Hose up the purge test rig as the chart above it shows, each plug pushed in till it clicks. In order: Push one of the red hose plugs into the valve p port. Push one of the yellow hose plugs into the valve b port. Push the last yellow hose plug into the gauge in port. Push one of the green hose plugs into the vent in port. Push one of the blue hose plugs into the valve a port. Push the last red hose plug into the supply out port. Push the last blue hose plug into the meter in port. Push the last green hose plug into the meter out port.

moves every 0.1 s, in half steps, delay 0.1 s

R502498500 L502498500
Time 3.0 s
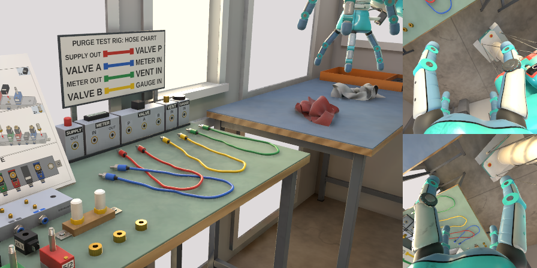C518 R590532507501600500468500405126t500427623i572500623m500572623r428500623e631490564 L559505429500600499532501595126t500573623i573500623m500427623r427500623e570465360

B502500503
B508500512
B516500527
R496498499 L498498498 B524501540
B532502550
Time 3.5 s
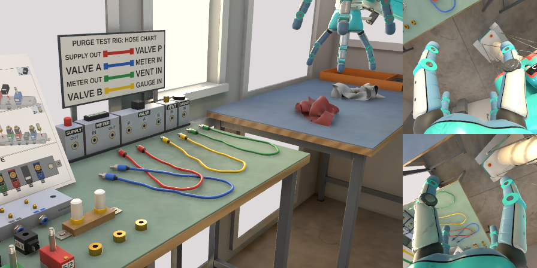C518 R579532504501600500475500403126t500427623i572500623m500572623r428500623e616490564 L554505425500600499525501597126t500573623i573500623m500427623r427500623e569465356

R498498498 B538504557
L500498498 B543506562
B547508562
B550510559
B551511555
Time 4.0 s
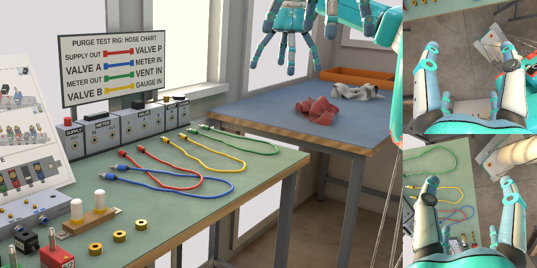C518 R539532484501600500503500400126t500427623i572500623m500572623r428500623e559490553 L538505401500600499497501600126t500573623i573500623m500427623r427500623e571465339

B549513553
B548515548
R502498498 B545517542
B540518536
B534520526
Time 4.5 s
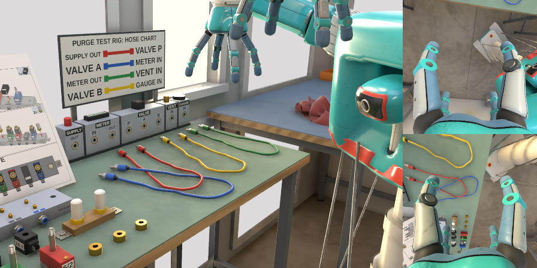C518 R506532458501600501528500404126t500427623i572500623m500572623r428500623e508490529 L526505378501600499472501596126t500573623i573500623m500427623r427500623e574465326

R504496501 B526521513
B518522502
L505496503 B509524490
L505496503
R505496505
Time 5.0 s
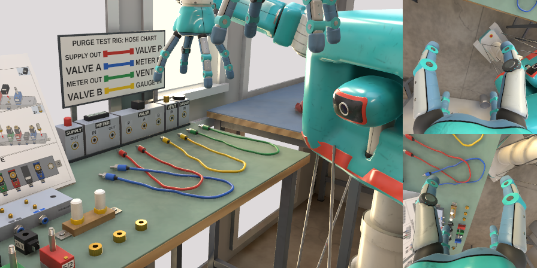C518 R498532452501600501532501405126t500427623i572500623m500572623r428500623e496490523 L520506372501600499468501595126t500573623i573500623m500427623r427500623e571465323

hold
hold
hold
hold
hold
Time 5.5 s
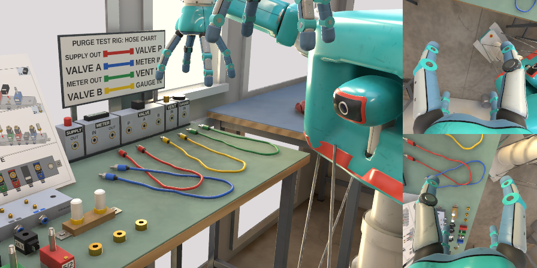C518 R498532452501600501532500405126t500427623i572500623m500572623r428500623e496490524 L520505373500600499468501595126t500573623i573500623m500427623r427500623e570465323

hold
R492510515500516500500t500506500i494500500m500494500r506500500 B500500500
R482524533500532500500t500512500i488500500m500488500r512500500
R473540550500550500500t500511500i489500500m500489500r511500500
R468548561500562502500t500509499i490500499m500490499r510500499 L506496501
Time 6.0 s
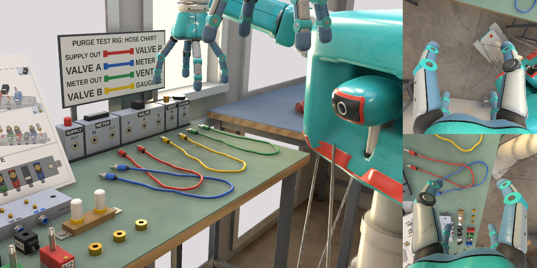C518 R494537459501600501510501400111t500438624i562500624m500562624r438500624e498492530 L519506373501600499469501595126t500573623i573500623m500427623r427500623e570465323

R463552566500568502500t500506500i490500500m500490500r510500500
R459556566500570500500t500505500i489500500m500489500r511500500
R459556566500570500500t500505500i488500500m500488500r512500500
R461556568500568500500t500506500i489500500m500489500r511500500
R463554570500568502500t500508500i489500500m500489500r511500500e531512548
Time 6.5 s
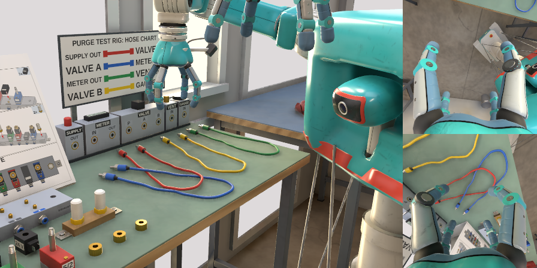C518 R483553476501600501448501415086t500447623i547500623m500547623r453500623e505499545 L520505372500600499468501595126t500573623i573500623m500427623r427500623e570465323

R463554570500570502500t500508500i488500500m500488500r512500500e527510539
R461554568498570502500t500509500i488500500m500488500r512500500e525514533
R463554568498568500500t500508500i488500500m500488500r512500500e522516529 L500498500
R463554570500570500500t500511500i487500500m500487500r513500500e520514526 L500498502
R463554568500570500500t500512500i494500500m500494500r506500500
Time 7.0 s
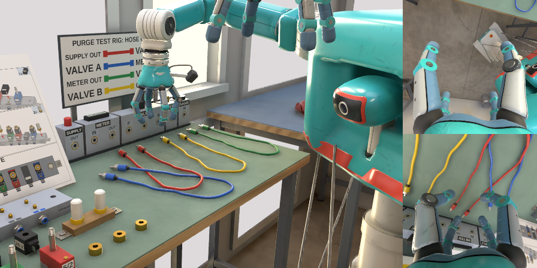C518 R472569495501600500406501465057t500460623i530500624m500530624r470500624e511502554 L520505372500600499468501595126t500573623i573500623m500427623r427500623e570465323

R468554559500564502500t500512500i494500500m500494500r506500500
R472552548500558502500t500512500
R482544531500546500500t500507497i485500495m500485495r515500495
R494534513500532500500t500503500i498500500m500498500r502500500
R499518504500518502500t500502500m500501500r499500500
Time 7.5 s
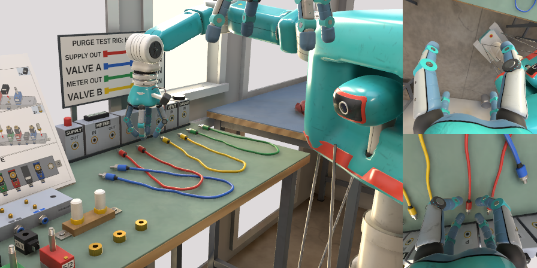C518 R466582505501600500401501513030t500475622i518500621m500518621r482500621e513507556 L520505373500600499468501595126t500573623i573500623m500427623r427500623e570465323

hold
hold
hold
hold
hold
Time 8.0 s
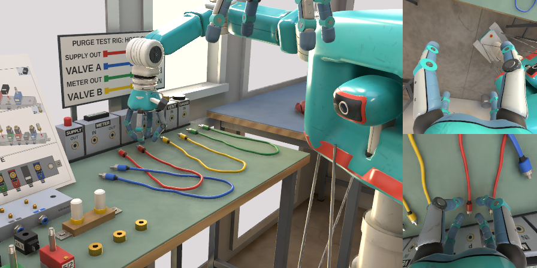C518 R466583506500600500401500515034t500476623i523500623m500523623r477500623e513507556 L520505372500600499468501595126t500573623i573500623m500427623r427500623e570465323

R502494500
hold
hold
hold
R502498500
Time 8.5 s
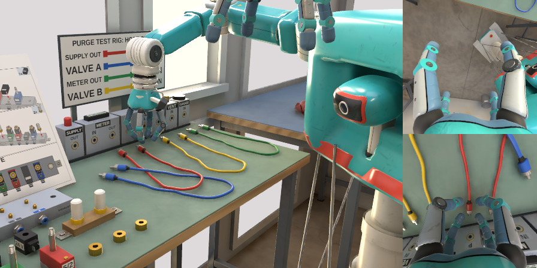C518 R466583505500600500401500515034t500476623i523500623m500523623r477500623e513507556 L520505372500600499468501595126t500573623i573500623m500427623r427500623e570465323

R504504499
R506508501
R506508501
R504508501498498500500
R504510499
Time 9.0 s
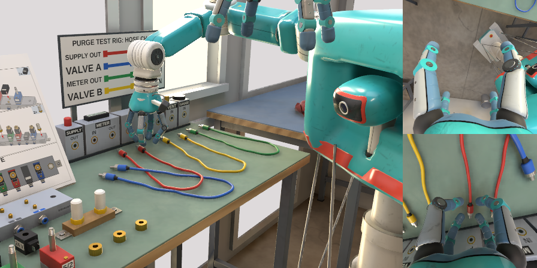C518 R467585505500600500401500515034t500476623i523500623m500523623r477500623e513508557 L520505372500600499468501595126t500573623i573500623m500427623r427500623e570465323

R504508499
R504508499
R502508500
R502510500
R502510500
